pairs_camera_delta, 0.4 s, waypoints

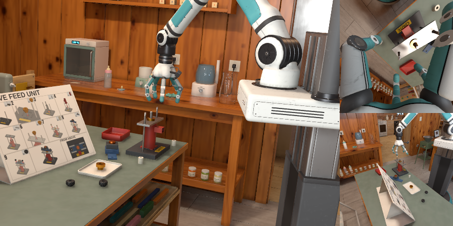R -30 -64 1833, -8 97 22, -94 -14 31, 103, tips 0 -64 147, 112 -37 129, 33 46 147, -33 46 147, -111 -36 131. Camera 565, 8 -97 -22

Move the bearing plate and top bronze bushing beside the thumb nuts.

position x=-47 y=+60 z=-34 rotation rx=-0.1 ry=-0.1 rz=+0.2 grip=-20 thumb thumb_x=+0 thumb_y=+14 thumb_z=+0 index index_x=+0 index_y=+0 index_z=+0 middle middle_x=-5 middle_y=-8 middle_z=+0 ring ring_x=+5 ring_y=-8 ring_z=+0 little little_x=-2 little_y=+0 little_z=-2
